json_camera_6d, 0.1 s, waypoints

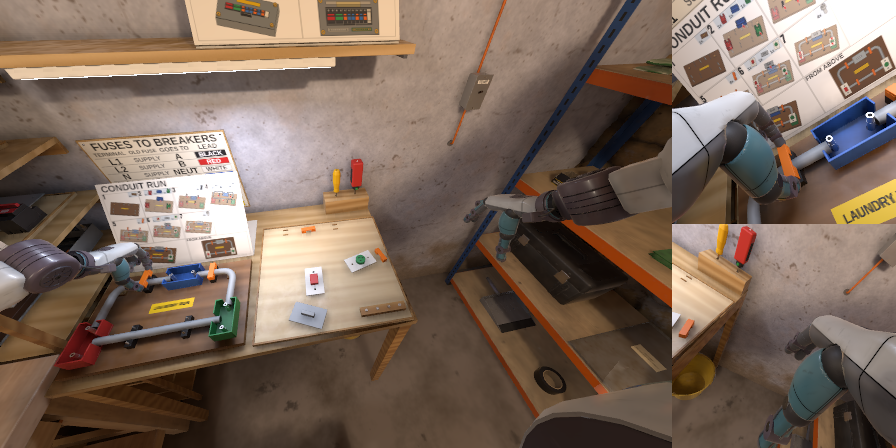R 416 31 625, 0 71 71, -14 -70 70, 119, tips 21 -14 152, 30 130 154, 6 130 155. L -590 159 683, 0 71 70, 19 69 -70, 32, tips 22 -21 153, 22 -91 154, 9 -56 79. Base. Head -8 45. Camera 1527, 0 -71 -71
{"right": {"position": [0.416, 0.031, 0.625], "rotation": [-0.991, 0.096, -0.096, -0.136, -0.700, 0.701], "gripper": 0.119, "thumb": [0.021, -0.014, 0.152], "index": [0.030, 0.130, 0.154], "middle": [0.006, 0.130, 0.155]}, "left": {"position": [-0.590, 0.159, 0.683], "rotation": [0.982, -0.128, 0.136, 0.187, 0.688, -0.702], "gripper": 0.032, "thumb": [0.022, -0.021, 0.153], "index": [0.022, -0.091, 0.154], "middle": [0.009, -0.056, 0.079]}, "base": [0.000, 0.000, 0.000], "head": [-0.136, 0.784]}

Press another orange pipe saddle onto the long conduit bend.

{"right": {"position": [0.416, 0.031, 0.625], "rotation": [-0.991, 0.096, -0.096, -0.136, -0.700, 0.701], "gripper": 0.119, "thumb": [0.021, -0.014, 0.152], "index": [0.030, 0.130, 0.154], "middle": [0.006, 0.130, 0.155]}, "left": {"position": [-0.590, 0.165, 0.688], "rotation": [0.983, -0.129, 0.132, 0.184, 0.694, -0.695], "gripper": 0.016, "thumb": [0.025, -0.053, 0.146], "index": [0.027, -0.061, 0.146], "middle": [0.009, -0.055, 0.079]}, "base": [0.000, 0.000, 0.000], "head": [-0.136, 0.784]}
